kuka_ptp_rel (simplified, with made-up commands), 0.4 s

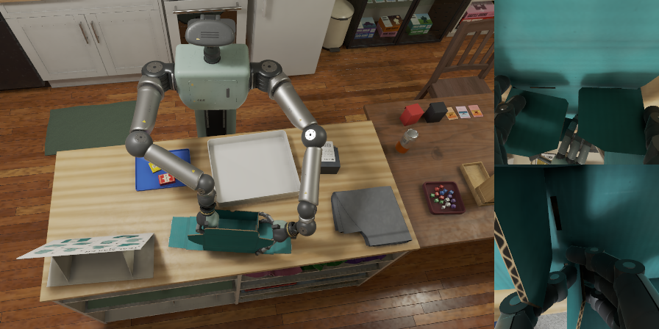R joints 95 11 -108 80 -67 -13 74, 655 -39 32, 37 -2 -93, 8 100 1, 0, tips 0 -7 144, 23 -1 143, 0 8 147, -23 3 146. L joints 92 31 -126 53 -29 64 -50, 664 184 34, -11 -73 -68, 98 -18 3, 124, tips 0 80 143, 23 -74 146, 0 -62 149, -23 -90 136. Torso joints 683. Base. Camera 1189 30 1584, -49 7 -87, 6 100 4

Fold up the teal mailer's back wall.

R: PTP_REL {A1 0.02, A2 0.03, A3 0.01, A4 0.09, A5 -0.02, A6 -0.03, A7 0.06}
L: PTP_REL {A1 0.37, A2 0.26, A3 0.18, A4 0.80, A5 -0.21, A6 -0.43, A7 0.16}
L: GRIP(124.7)
L: SET_thumb({thumb_x 0.0, thumb_y 13.8, thumb_z -5.1})
L: SET_index({index_x 0.0, index_y -16.9, index_z -4.1})
L: SET_middle({middle_x 0.0, middle_y -2.3, middle_z -0.2})
L: SET_ring({ring_x 0.0, ring_y -1.1, ring_z -1.0})
